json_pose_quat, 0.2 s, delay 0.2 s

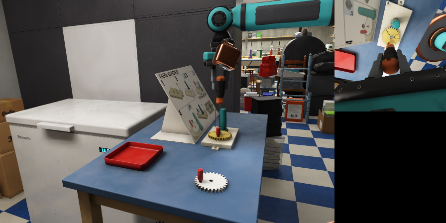R 571 272 214, 0 1 -100, -58 -81 -1, 31. Camera 65 974 347, 73 -64 -25, -67 -74 -5
{"arm": {"position": [0.571, 0.272, 0.214], "rotation": [0.004, -0.952, 0.305, 0.003], "gripper": 0.031}}

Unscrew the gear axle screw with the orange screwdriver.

{"arm": {"position": [0.569, 0.218, 0.228], "rotation": [0.012, -0.807, 0.589, 0.043], "gripper": 0.028}}
